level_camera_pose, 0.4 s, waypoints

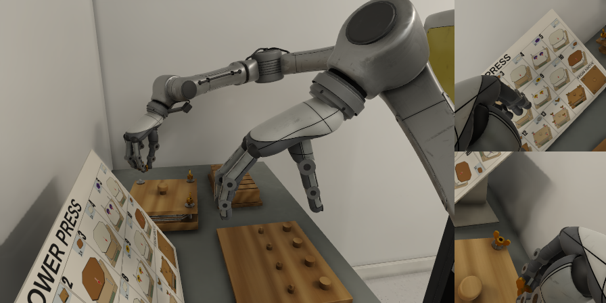R -229 316 773, 1 100 -1, -68 0 -73, 8, tips 17 39 135, 27 63 136, 7 63 135, -11 47 60. L 63 197 356, 0 100 0, 100 0 5, 104, tips 9 10 133, 25 -112 135, 6 -113 135, -11 -113 131. Base. Camera 454, 1 33 94, 100 -2 0
R443579443501600499432500427008t500500500i500500500m500500500r500500500 L516549339500600500600500505104t500500500i500500500m500500500r500500500 B500500500

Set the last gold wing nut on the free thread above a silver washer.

R435583452500600500435500424000t502514495i497492497m500496498
